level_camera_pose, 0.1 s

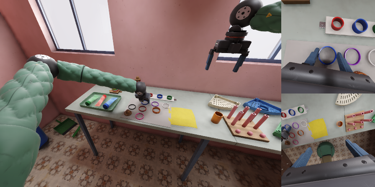R 389 168 480, 0 100 0, 97 0 -25, 110. L 36 521 685, 20 87 46, 92 0 -40, 59. Base. Camera 543, 0 55 84, 100 0 0
R597542370500600500597500475110 L509630421520587546592500460059 B500500500

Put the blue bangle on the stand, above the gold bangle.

L509627421520587546592500460056
